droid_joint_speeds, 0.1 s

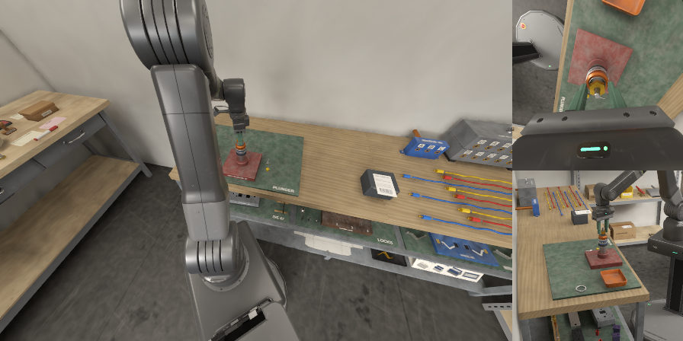R joints 23 32 87 0 60 84, 471 -249 195, 0 0 -100, 96 -29 0, 38. Torso joints 532. Base. Camera -101 -36 708, 56 -29 -77, -46 -89 0

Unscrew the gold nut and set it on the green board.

[0.00, 0.01, -0.02, 0.00, 0.03, 0.00, 0.88, 0.000, 0.000, 0.000, 0.00]
